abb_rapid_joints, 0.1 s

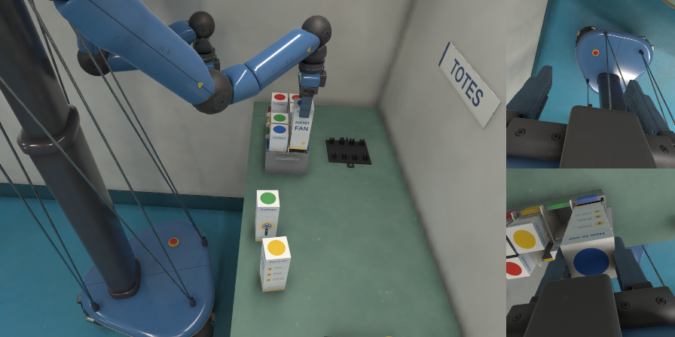R joints -26 32 75 0 -108 41, 564 19 247, 0 0 -100, -25 -97 0, 55. L joints 0 -21 132 0 -111 0, 295 215 199, 0 0 -100, 0 -100 0, 94. Torso joints 831. Base. Camera 238 -764 806, 16 69 -70, 98 -20 3
T_ROB_R: MoveAbsJ [-25.9,32.3,75.5,-0.1,-108.1,40.5], vmax, fine, tool0;
T_ROB_R: g_MoveTo 54.7;
T_ROB_L: MoveAbsJ [-0.1,-20.9,132.0,0.1,-111.1,0.0], vmax, fine, tool0;
T_ROB_L: g_MoveTo 94.0;
Set_torso [831.0];
Set_base [0.0,0.0,0.0];

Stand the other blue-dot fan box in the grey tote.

T_ROB_R: MoveAbsJ [-26.1,31.6,72.6,-0.1,-104.5,40.7], vmax, fine, tool0;
T_ROB_R: g_MoveTo 48.9;
